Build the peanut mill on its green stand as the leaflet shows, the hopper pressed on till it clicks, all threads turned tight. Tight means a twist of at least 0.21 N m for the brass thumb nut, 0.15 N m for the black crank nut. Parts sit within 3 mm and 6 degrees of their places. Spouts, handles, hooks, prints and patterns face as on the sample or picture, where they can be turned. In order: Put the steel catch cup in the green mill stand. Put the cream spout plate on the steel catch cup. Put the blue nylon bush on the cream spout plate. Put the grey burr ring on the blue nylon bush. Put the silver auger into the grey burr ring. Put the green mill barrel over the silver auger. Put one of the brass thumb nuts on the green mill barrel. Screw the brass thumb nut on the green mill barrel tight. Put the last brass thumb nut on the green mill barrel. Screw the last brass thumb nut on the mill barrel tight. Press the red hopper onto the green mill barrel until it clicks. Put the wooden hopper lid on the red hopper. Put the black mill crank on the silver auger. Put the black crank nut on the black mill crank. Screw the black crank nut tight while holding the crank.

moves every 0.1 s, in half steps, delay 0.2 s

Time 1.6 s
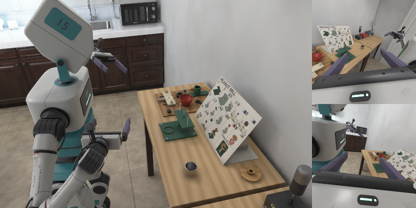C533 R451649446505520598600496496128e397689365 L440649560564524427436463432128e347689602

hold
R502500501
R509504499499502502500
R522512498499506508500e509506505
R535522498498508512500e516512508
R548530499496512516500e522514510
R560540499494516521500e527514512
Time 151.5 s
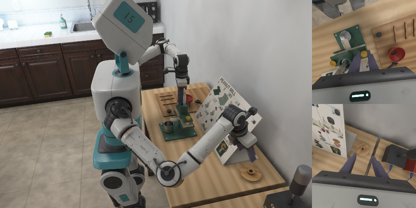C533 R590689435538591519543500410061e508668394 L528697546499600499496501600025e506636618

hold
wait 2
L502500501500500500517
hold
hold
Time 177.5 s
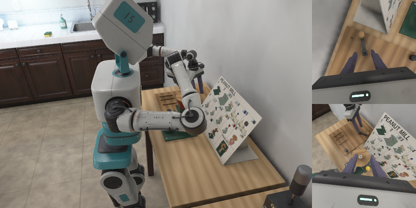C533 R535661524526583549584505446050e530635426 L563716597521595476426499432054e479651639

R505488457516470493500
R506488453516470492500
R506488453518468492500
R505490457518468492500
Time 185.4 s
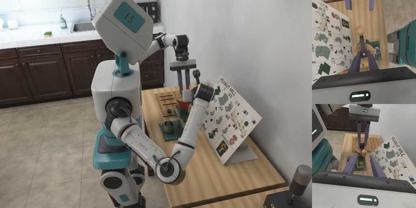C533 R538655497496557582600500505050e508662392 L532669529507595469403500476025e504628618

R500512515
R499522530500498500500
R500532543
R499536549500498500500
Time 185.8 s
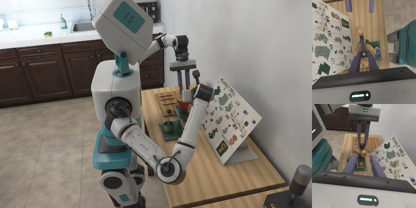C533 R538656500496557582600500505050e508662392 L532670529507595469403500476025e504628618

R499532545500496500500
R499524534500498500460
R501516520500500500460
R500508511500500500460
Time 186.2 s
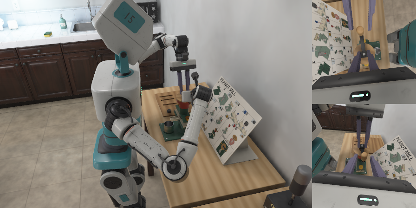C533 R537663509494557582600500507050e513666397 L532670529507595469403500476025e504628618

hold
hold
R500500500500500500471
hold
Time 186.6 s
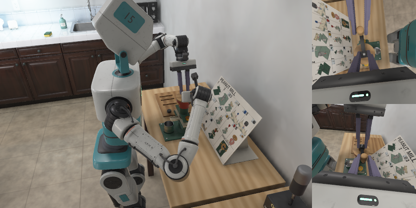C533 R537665511494557582600500507025e514667399 L532670529507595469403500476025e504628618

hold
hold
L500502500502500501515
hold
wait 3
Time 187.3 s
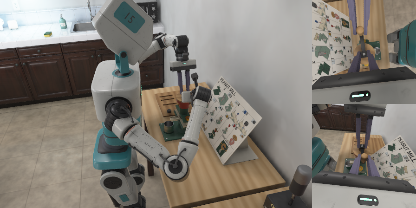C533 R537665511494557582600500507025e514667399 L532670529507595469403499476025e504628617

hold
L500492500
L499478502500498500500
L498474506502494501500
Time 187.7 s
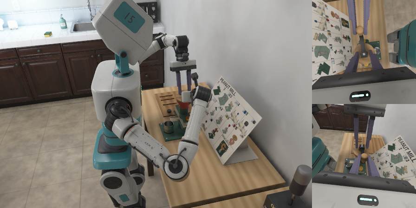C533 R537665511494557582600500507025e514667399 L532670529507595469403499476040e504628617

L495480511503488503500
L492490520503482503516
L487498531505476504500
L483506536506470507500
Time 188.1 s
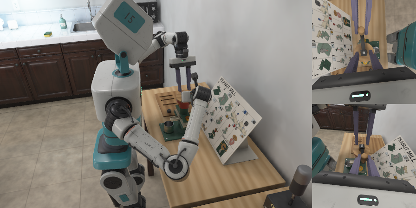C533 R537665511494557582600500507025e514667399 L532665530508595471405498470040e504626617

L484510534507466509500e482488512
L485510533510466508500e482486512
L486512535508466507500e482490512
L484516539508466507500
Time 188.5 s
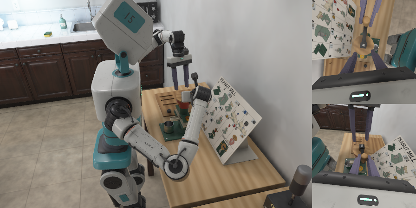C533 R537665511494557582600500507025e514667399 L528666538509597478415496448056e500624621

L481518542508466507500
L480520544508466507500
L477522545509466510500
L477526545509466510500
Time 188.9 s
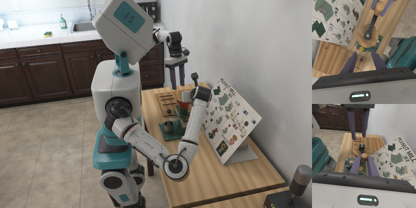C533 R537665511494557582600500507025e514667399 L525670547508599485431495428056e495623624

L480528544508466507500
L482530540508466507500
L481532536508464507500
L482534534510464508500
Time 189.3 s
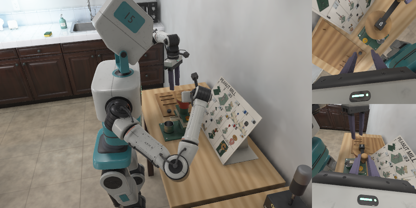C533 R537665511494557582600500507025e514667399 L520676556505600493453496412056e490624629

L485536533510466508500
L485550531506474507500
L485572533503486503500e475532524
L484592528e473536524
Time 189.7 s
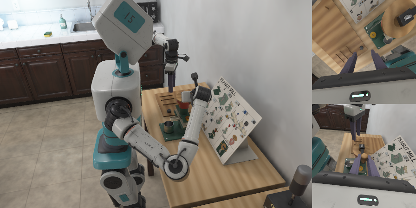C533 R537665511494557582600500507025e514667399 L516684564500600500477500403056e488627632

L488600519500498500500
L494596510500500500500
L498586506
L499566502
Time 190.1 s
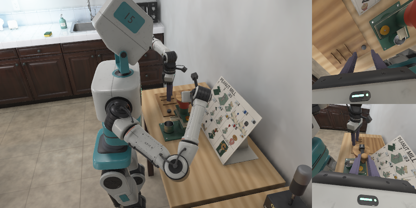C533 R537665511494557582600500507025e514667399 L513704569498600500482500402056e483635636

L498542499
L501522498
L501508498
L500502500
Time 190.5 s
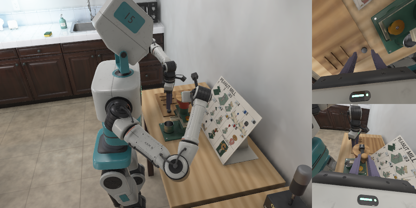C533 R537665511494557582600500507025e514667399 L513717569498600501481500402056e483641637

hold
hold
hold
L500514500
L502532501
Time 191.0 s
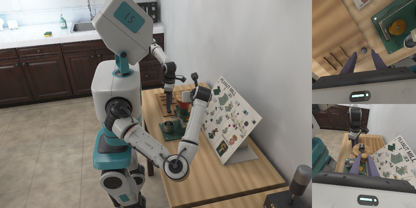C533 R537665511494557582600500507025e514667399 L513717569499600500481500402056e483642637

L500542500
L501542498500500500460
L500530500500500500460e506508496
L500518500500500500460e502498501
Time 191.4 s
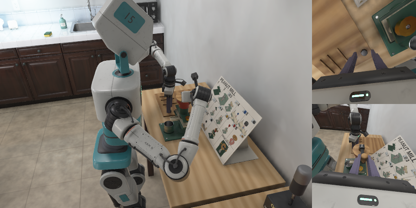C533 R537665511494557582600500507025e514667399 L513724569499600501481500402056e484644637

hold
L500502500500500500460
L500500500500500500471
hold
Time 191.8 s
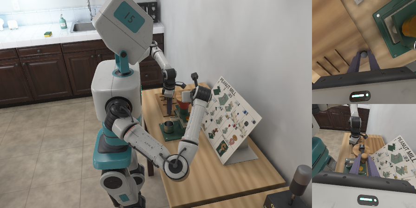C533 R537665511494557582600500507025e514667399 L513728569498600501481500402028e485645636

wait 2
L500480500500496500500
L500456500500488500500
L503428499500474500500
L503408499500462500500
